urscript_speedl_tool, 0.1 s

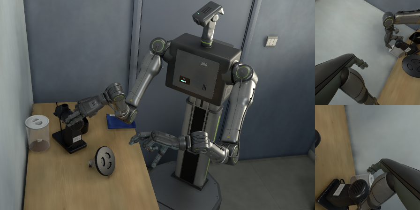R -291 1084 1513, -50 79 35, -69 -12 -71, 114, tips 18 -13 147, 28 123 149, 7 124 149, -12 47 79, -25 46 71. L 40 998 1183, -67 73 -17, 73 60 -31, 114, tips 18 13 147, 28 -122 149, 8 -125 149, -12 -48 79, -26 -46 71. Camera 1300, 5 53 84, 100 -10 0

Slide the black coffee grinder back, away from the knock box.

speedl(in_tool([-0.029, -0.006, 0.013, 0.00, -0.16, 0.07]), a=5) # right
rq_move(0) # right
set_thumb([0.000, 0.000, 0.000]) # right
set_index([0.000, 0.000, 0.000]) # right
set_middle([0.000, 0.000, 0.000]) # right
set_ring([0.000, 0.000, 0.000]) # right
set_little([0.000, 0.000, 0.000]) # right
speedl(in_tool([0.000, 0.000, 0.000, 0.00, 0.00, 0.00]), a=5) # left
rq_move(0) # left
set_thumb([0.000, 0.000, 0.000]) # left
set_index([0.000, 0.000, 0.000]) # left
set_middle([0.000, 0.000, 0.000]) # left
set_ring([0.000, 0.000, 0.000]) # left
set_little([0.000, 0.000, 0.000]) # left
